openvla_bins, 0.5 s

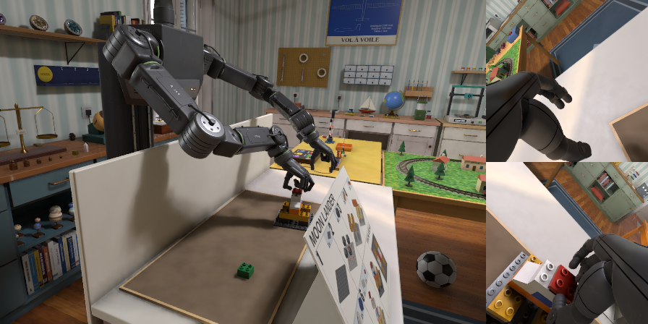R 183 100 1023, -3 96 27, 96 11 -26, 24, tips 14 14 91, 14 64 91, 5 37 62, -8 33 55, -18 33 50. L 306 25 1178, -3 96 27, -96 -11 26, 56, tips 13 -5 104, 20 -73 105, 5 -73 105, -9 -33 56, -18 -32 50. Base. Camera 481, 3 -96 -27

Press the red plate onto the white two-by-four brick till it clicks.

128 118 125 128 128 128 76 128 128 128 128 129 128 128 128 128 128 128 128 128 128 128 128 128 128 128 128 128 176 128 128 128 128 128 128 128 128 128 128 128 128 128 128 128 128 128 128
